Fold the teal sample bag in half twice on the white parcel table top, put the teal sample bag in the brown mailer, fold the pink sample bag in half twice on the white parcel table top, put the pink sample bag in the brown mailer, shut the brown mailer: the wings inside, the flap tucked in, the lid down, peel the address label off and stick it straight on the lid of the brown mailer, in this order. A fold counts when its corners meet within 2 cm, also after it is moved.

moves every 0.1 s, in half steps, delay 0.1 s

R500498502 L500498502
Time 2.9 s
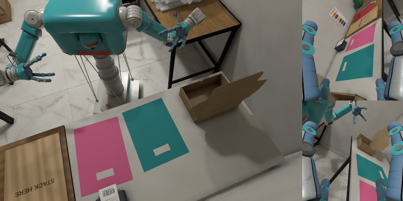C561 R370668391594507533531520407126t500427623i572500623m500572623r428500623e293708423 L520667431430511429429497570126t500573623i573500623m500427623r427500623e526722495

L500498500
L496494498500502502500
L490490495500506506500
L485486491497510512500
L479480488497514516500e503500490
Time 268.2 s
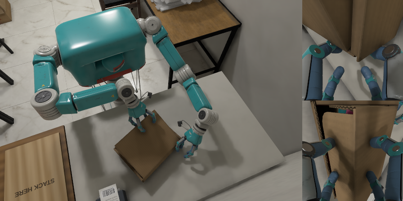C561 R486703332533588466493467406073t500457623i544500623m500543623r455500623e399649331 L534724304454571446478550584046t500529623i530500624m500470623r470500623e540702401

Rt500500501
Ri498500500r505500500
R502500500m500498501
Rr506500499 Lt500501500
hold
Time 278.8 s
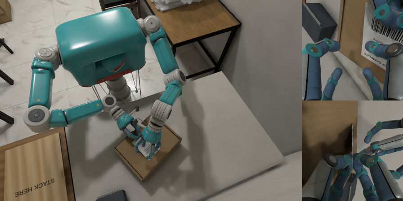C561 R479709317566534433467434433000t500494622i506500623m500506622r495500623e381668324 L490701299469579447467543584056t500535623i534500623m500465623r465500623e525694388

hold
R500498500 L500502504
R500502500 L502508506
R500506502 L505514508
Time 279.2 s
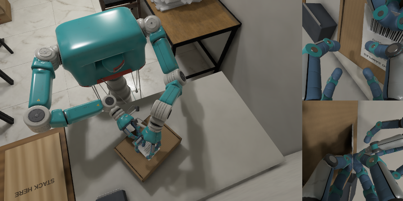C561 R479709316566534433467434433000t500494622i506500623m500506622r495500623e381669324 L490702300469579447467543584056t500535623i534500623m500465623r465500623e526695389

R500508502 L507520509
R500506500 L506522506
R500502500 L502520504
R500500500 L500518504
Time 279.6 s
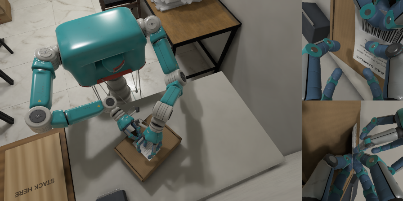C561 R479711316566534433467434433000t500494622i506500623m500506622r495500623e381670324 L491707301469579447467543584056t500535623i534500623m500465623r465500623e527698390

R502498500t500519486 L500518504
Rt500520485i472500478m499471477r531500473 L500516502
Rt500523482i469500473m499468472r534500468 L500514500t500505501
Rt500525479i466500468m499466467r537500463 L500512500t500507502
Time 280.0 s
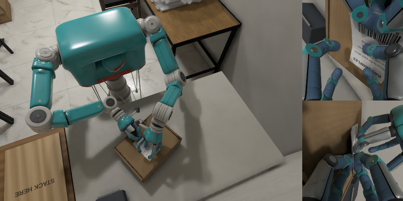C561 R479712316566535433467434433000t500494622i506500623m500506623r495500623e381671324 L491709301468579447467543584050t500529621i534500623m500465623r465500623e527700391

Rt500526477i465500466m499464465r538500461 Lt500509503
Rt500526478i465500467m499465466 Lt500511503
Rm499465466 Lt500513504
Rt500520484i472500477m499471476r531500473 Lt500514504
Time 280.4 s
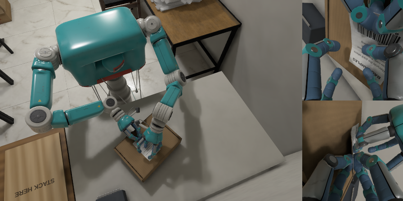C561 R479712316565535433467434433000t500495622i506500622m500506622r495500623e381671324 L491709301468579447467543584049t500528621i534500623m500465623r465500623e527700392

R500494502t500507496i489500494m500489494r512500493 Lt500515504
Rt500499500i501500500m500501500r499500500 Lt500516503
R498492504t500498500i502500500m500502500r498500500 Lt500517503
R496492504t500496500i502500499m500502499r497500500 Lt500516503
